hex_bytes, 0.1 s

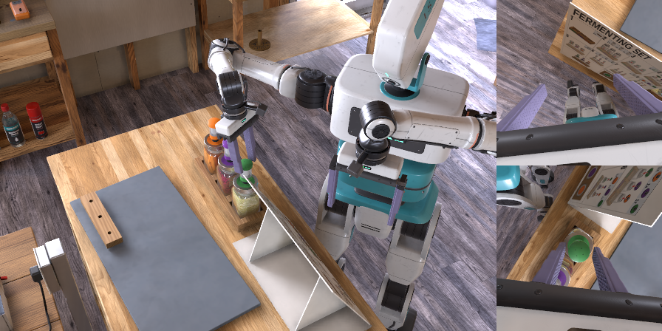R -18 1161 1227, 14 98 -11, -60 0 -80, 52. L 247 999 901, 0 100 0, -91 0 41, 128. Base. Camera 1374, -1 69 72, 100 1 0

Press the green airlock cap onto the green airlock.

8068017E0800800800981800800800800800800000800800800
